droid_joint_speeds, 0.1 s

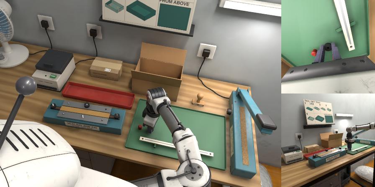R joints 73 103 -93 109 102 -83 -45, 687 -149 20, 0 1 -100, -98 18 0, 23. Torso joints 504. Base. Camera 58 -219 945, 66 14 -74, 26 -97 5

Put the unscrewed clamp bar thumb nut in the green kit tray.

[0.01, 0.00, 0.00, 0.01, 0.00, 0.00, 0.00, 0.65, 0.002, 0.000, 0.000, 0.00]
